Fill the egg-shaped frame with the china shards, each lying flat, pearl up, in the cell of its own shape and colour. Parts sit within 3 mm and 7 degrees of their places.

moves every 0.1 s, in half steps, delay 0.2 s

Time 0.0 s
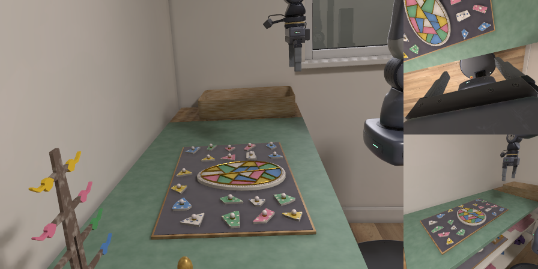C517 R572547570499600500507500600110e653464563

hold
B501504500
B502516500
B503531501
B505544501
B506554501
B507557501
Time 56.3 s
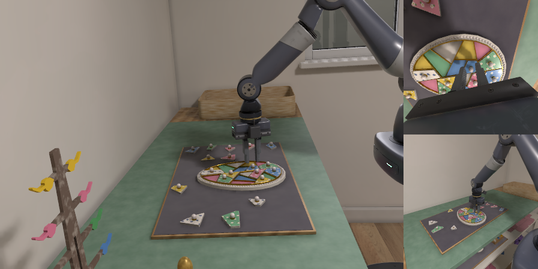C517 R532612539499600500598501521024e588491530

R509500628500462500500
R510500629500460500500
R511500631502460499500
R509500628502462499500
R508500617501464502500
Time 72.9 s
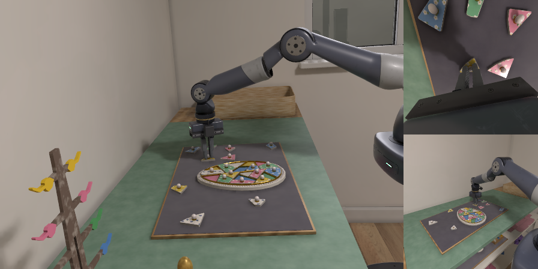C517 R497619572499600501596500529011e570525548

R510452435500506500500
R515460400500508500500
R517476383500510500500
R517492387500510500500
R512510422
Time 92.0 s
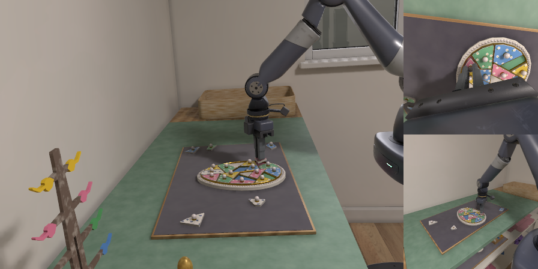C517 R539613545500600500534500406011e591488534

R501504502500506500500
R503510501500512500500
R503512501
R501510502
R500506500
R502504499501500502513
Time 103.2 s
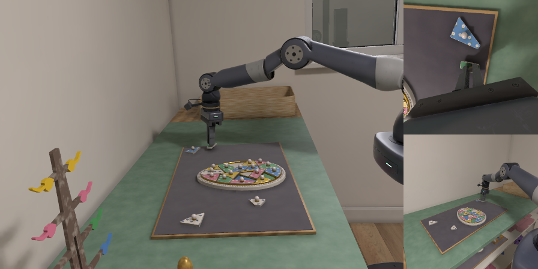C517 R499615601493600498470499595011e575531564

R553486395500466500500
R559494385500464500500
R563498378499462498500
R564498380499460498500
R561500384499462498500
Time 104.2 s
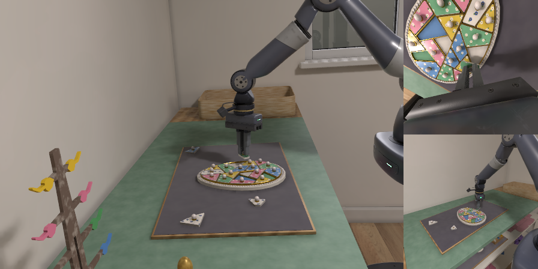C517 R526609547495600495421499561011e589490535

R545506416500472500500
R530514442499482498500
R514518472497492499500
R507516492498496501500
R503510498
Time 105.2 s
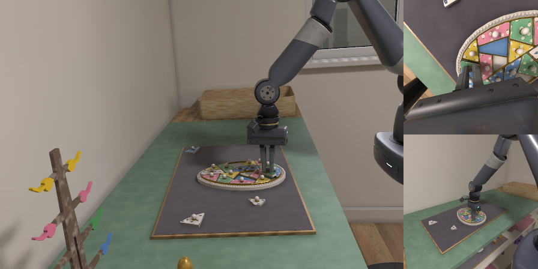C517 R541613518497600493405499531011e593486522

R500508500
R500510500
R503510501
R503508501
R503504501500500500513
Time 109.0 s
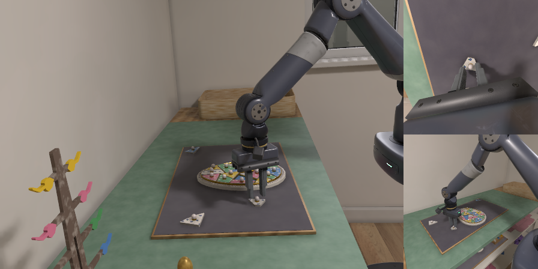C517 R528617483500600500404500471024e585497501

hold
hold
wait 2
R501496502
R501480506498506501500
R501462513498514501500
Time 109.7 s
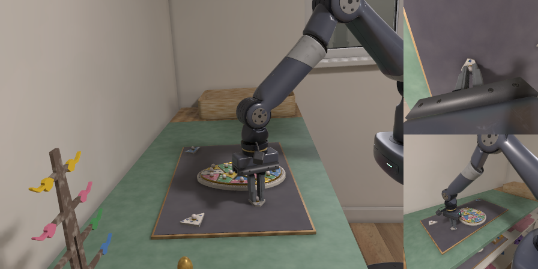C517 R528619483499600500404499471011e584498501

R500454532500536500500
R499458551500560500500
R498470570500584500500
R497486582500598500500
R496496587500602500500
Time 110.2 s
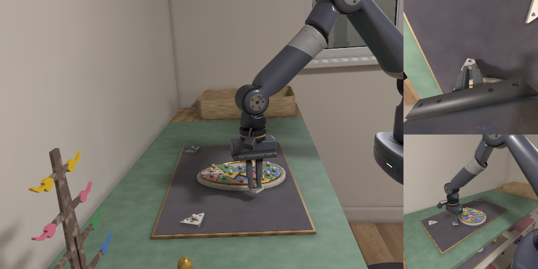C517 R528610490499600500400499497011e588493505

R497498589500606500500
R496498587500604500500
R496498583500602500500
R497502573500590500500
R497506561500572500500
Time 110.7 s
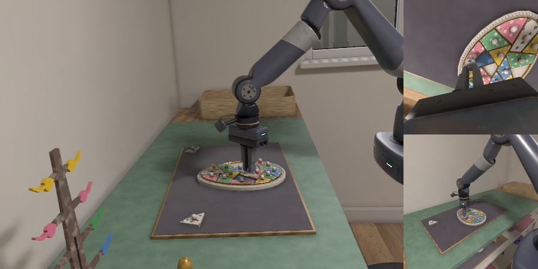C517 R526609513499600500441499581011e588491517

R499514539500546500500
R501518518500522500500
R501516506500508500500
R501508502500502500500
hold
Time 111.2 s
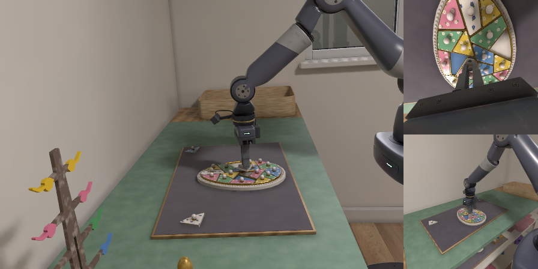C517 R526612526499600500495500600011e586493524

R502500499
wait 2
R503498501
hold
R503500501
R503506501
R504510500
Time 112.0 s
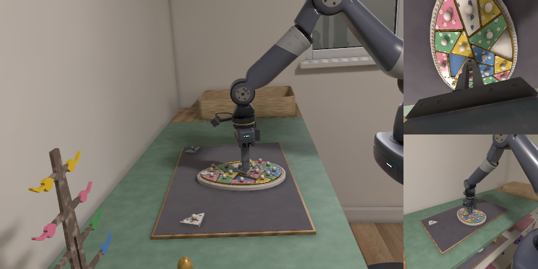C517 R526613526499600500495500600011e585494524

R503512501
R502510499
hold
R503500501500500500513
R501500502
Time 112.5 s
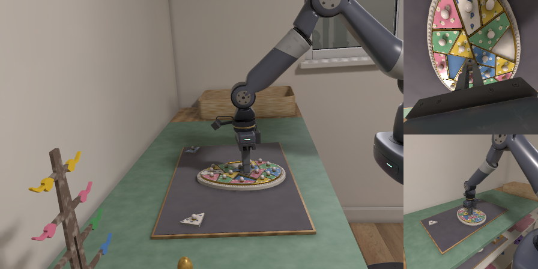C517 R526616526499600500495500600011e584495524

hold
hold
hold
hold
R503486501
R502474499
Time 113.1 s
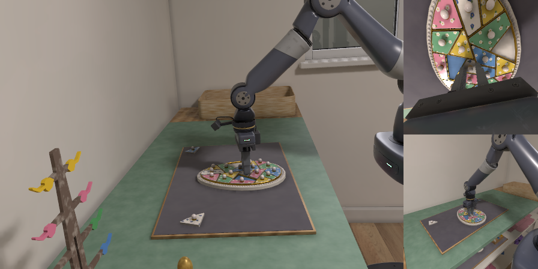C517 R526616526500600500495500600024e584495524

R497472490
R487480477501498502500
R468488447499494503500
R449496416499490503500
R435500396499488503500
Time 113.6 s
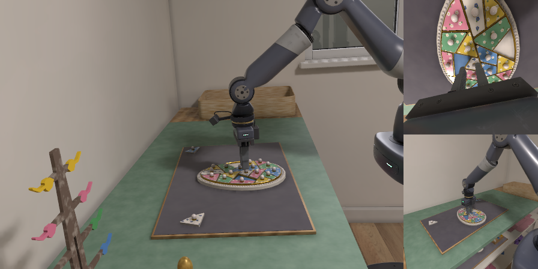C517 R524611523499600500494500600024e586493523

R431500388497486504500
R428498382498486505500
R428498382498486505500
R430498386498486505500
R431500388498488505500
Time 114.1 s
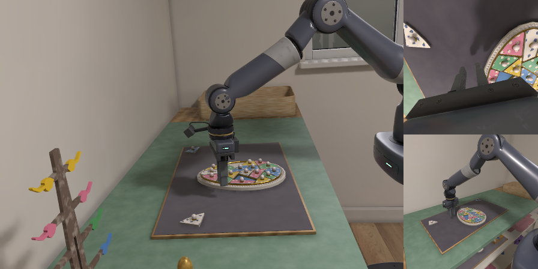C517 R505611493496600499482500598024e578504509

R439500399500490504500
R449500416499490503500
R466506448
R485512477497498504500
R496510493
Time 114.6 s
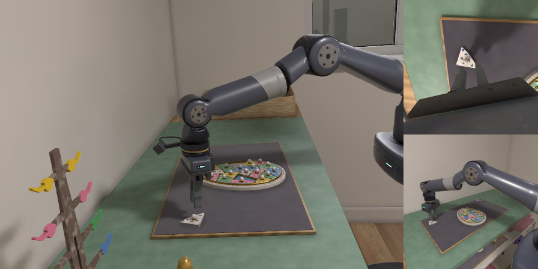C517 R488612466494600499472500596024e570528494

R499506498
R500504500
hold
hold
R501510502500498500500
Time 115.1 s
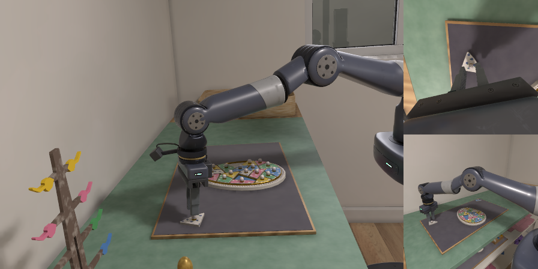C517 R487615464492600498472500596024e569534492

R502524503
R502524503
R501510502500500500476
R501502502
R503500501
hold
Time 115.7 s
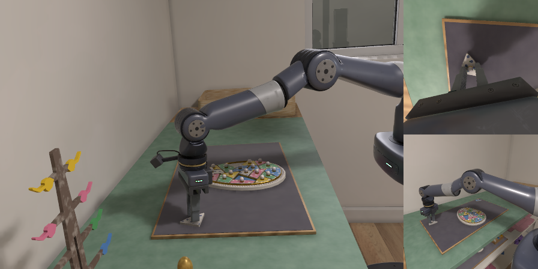C517 R487619464493600498471500596018e568537492

hold
hold
R504496503
R504480507
R505460513500502500500
R514452533500506500500
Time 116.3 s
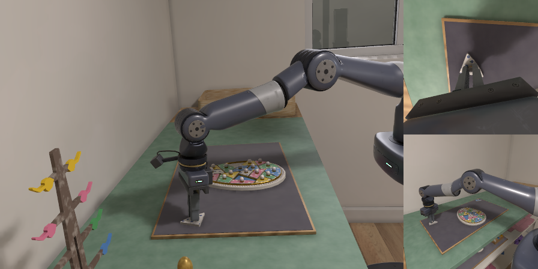C517 R487619464493600498471500596011e568537492

R523456558500508500500
R532470585500512500500
R542484607500516500500
R547494621500518500500
R549496624500520500500
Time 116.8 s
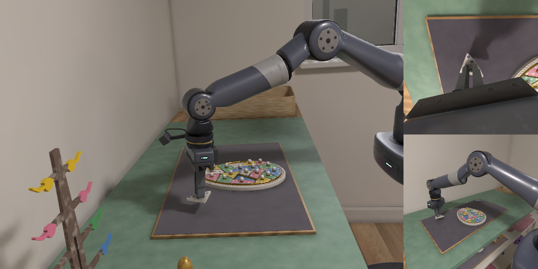C517 R493609479492600499478500598011e572520499

R550498623500520500500
R550498623502518499500
R549498624502518499500
R549498624500520500500
R548498620500520500500
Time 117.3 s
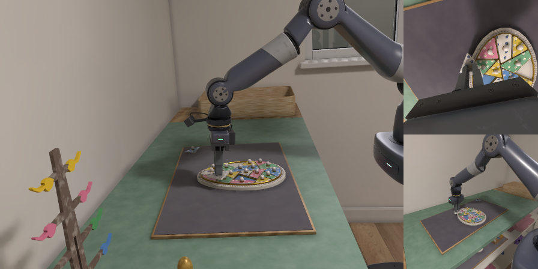C517 R506609513492600500496500600011e579502516

R547498618502518499500
R538502598502514499500
R530506579500512500500
R518512545
R511518524500504500500
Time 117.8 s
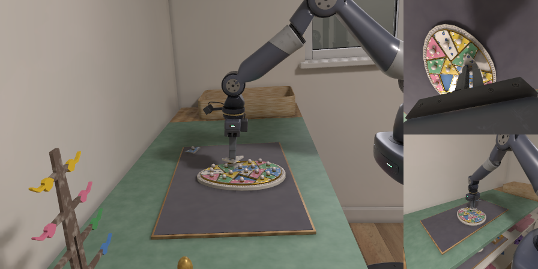C517 R517609543492600501513500599011e585495531

R504516507
R501510502
hold
hold
hold
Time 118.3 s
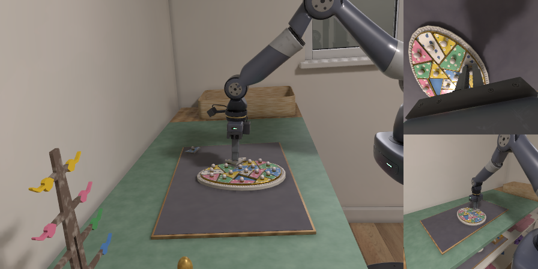C517 R519613548492600501515500599011e584496535

hold
hold
R502498499
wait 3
R502504499
R502508499502500499500
R502512499
R500512500
R501506502
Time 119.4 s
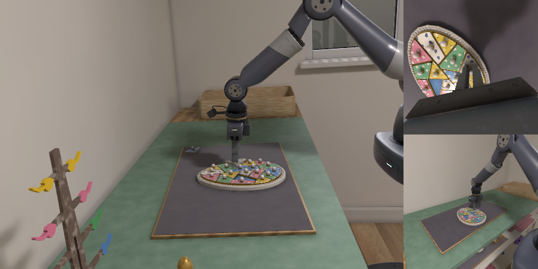C517 R519614547493600502515500599011e583497535

R501500502498500501513
hold
hold
hold
hold
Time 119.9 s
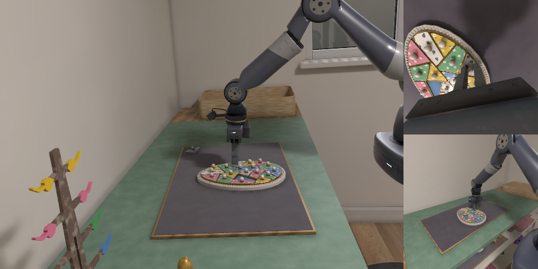C517 R519616547493600501515500599021e583498535

hold
R502486499
R503474501
R498474505501500502500
R492482514501502502500
R476488534502504503500
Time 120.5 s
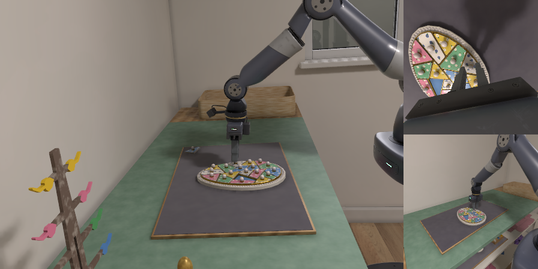C517 R519613547492600501515500599024e584496535

R460494559504508507500
R441498583504512511500
R431498598505514513500
R423498609504516516500
R422496610504516516500
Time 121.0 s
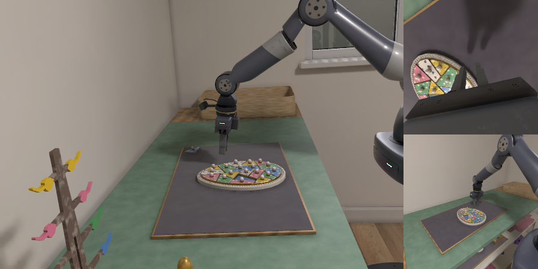C517 R507611562486599505522498597024e582500540

R425496608504514516500
R427498603504514516500
R437498588503512514500
R452500566503510510500
R471506539
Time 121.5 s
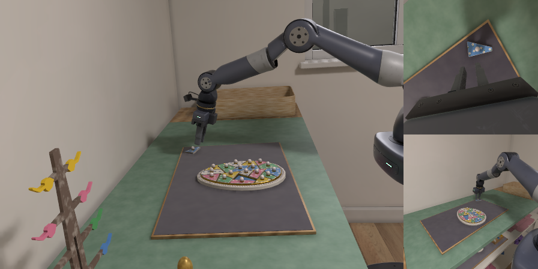C517 R487611591474596511536499593024e575519554

R486514517502502503500
R496514505
R500510500
hold
hold
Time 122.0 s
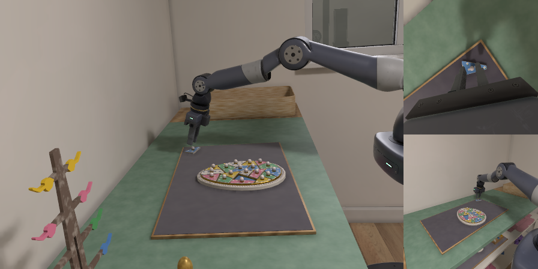C517 R481613599471595513539499592024e572532558

hold
R502512499
R502524499
R502522499498500501500
R502512499498500501476
R503504501
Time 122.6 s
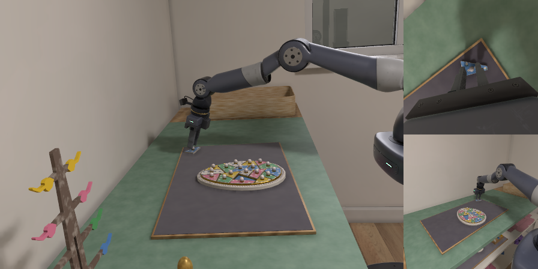C517 R481617599471595513539499592024e571534558

hold
hold
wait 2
R502496499
R504480495500504500500
R510460485500508500500
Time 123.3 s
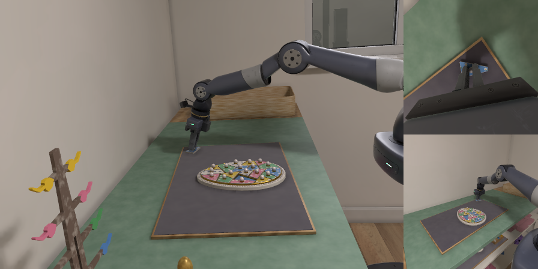C517 R481619599471595512539500592011e571535558

R522452461500520500500
R532458439500532500500
R545472416502544499500
R550486406502550499500
R554494399500554500500
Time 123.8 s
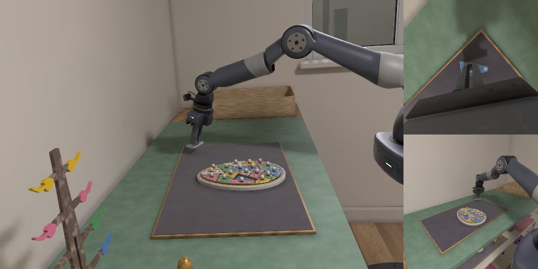C517 R485610591473595516552500585011e574521553

R557498397500556500500
R560498393500558500500
R560498389498560501500
R562498385498562501500
R562500385499562498500
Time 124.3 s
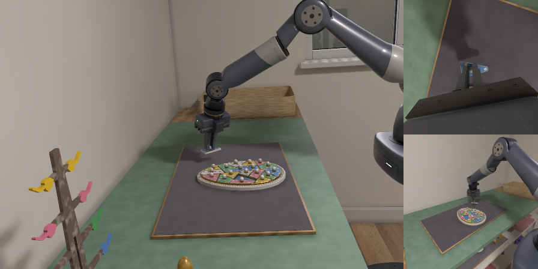C517 R500608563484595528587500549011e578504535

R563500383499564498500
R563500383498562501500
R554500396498554501500
R545506413497546499500
R529514445499530498500
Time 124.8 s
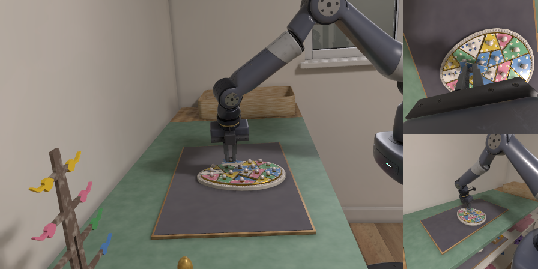C517 R516608531501595532600501494011e581499517

R517520472500516500500
R507516492498506501500
R502508499
R501502502
hold
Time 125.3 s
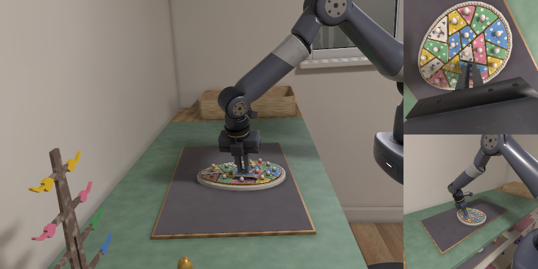C517 R523612518509595530595501470011e581500510

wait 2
R503504501
R503510501
R501512502
R501512502
hold
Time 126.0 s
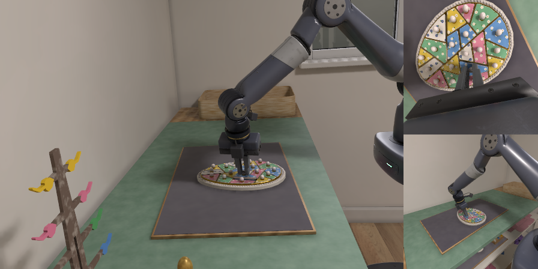C517 R523614518509595529595501470011e580501510

R503502501500500500513
hold
hold
hold
hold
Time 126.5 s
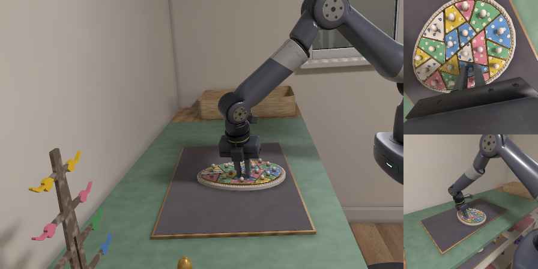C517 R523616518509595530595500470021e579502510

hold
R507446501498500501500
R519394501495500503500
R544372501489500504500
R566378500482500505540
R581406498476500506540
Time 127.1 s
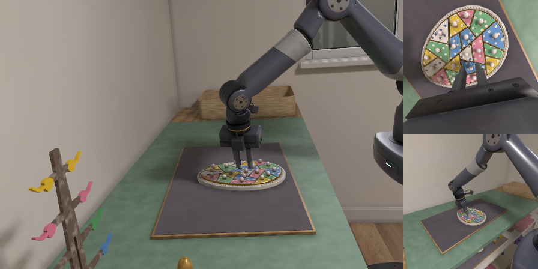C517 R524608518508595529595501470024e585495511

R589438499474500507540
R585472501476500506532
R575490499478500505500
R550500500484500504500
R525500500492500502500
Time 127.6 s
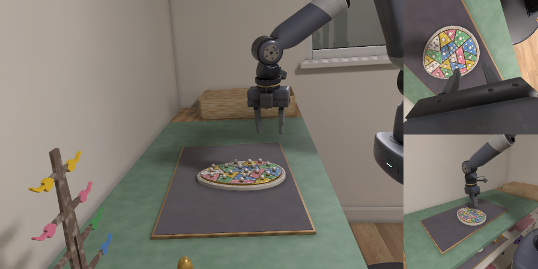C517 R545583517501600508595501470056e612473518

R510500501
hold
hold
hold
R502500499
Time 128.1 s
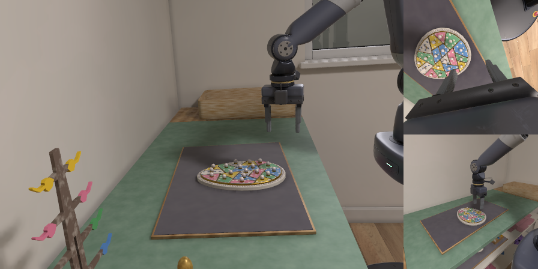C517 R553583517499600501595501469070e618470520

hold
hold
hold
hold
hold
hold
